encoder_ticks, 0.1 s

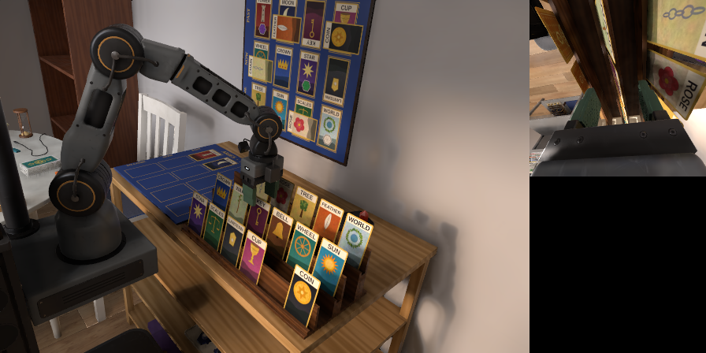R joints 31 14 109 0 58 59, 414 -214 174, 0 0 -100, 100 0 0, 60. Torso joints 432. Base. Camera -162 -832 635, 62 65 -44, 75 -66 6
2403,2204,3284,2048,2704,2720,60,432,0,0,2048

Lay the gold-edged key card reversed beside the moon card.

2406,2224,3311,2048,2656,2717,20,432,0,0,2048
